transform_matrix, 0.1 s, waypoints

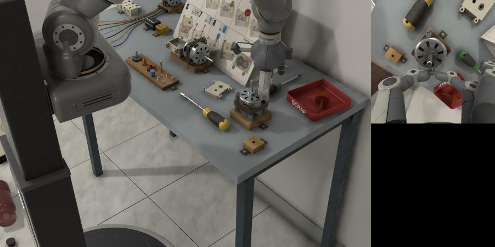R 576 -58 100, 0 0 -100, 67 74 0, 9, tips 0 -18 158, 30 114 166, 0 14 160, -30 112 166. Camera -217 -1133 1046, 34 70 -62, 88 -47 -4
matrix: -0.739 0.673 0.000 0.576 0.673 0.739 -0.002 -0.058 -0.001 -0.001 -1.000 0.100; gripper: 0.009; thumb: 0.000 -0.018 0.158; index: 0.030 0.114 0.166; middle: 0.000 0.014 0.160; ring: -0.030 0.112 0.166

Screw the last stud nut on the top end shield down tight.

matrix: -0.969 0.247 0.001 0.574 0.247 0.969 -0.002 -0.057 -0.001 -0.001 -1.000 0.100; thumb: 0.000 -0.017 0.158; index: 0.030 0.122 0.160; middle: 0.000 0.015 0.160; ring: -0.030 0.121 0.159
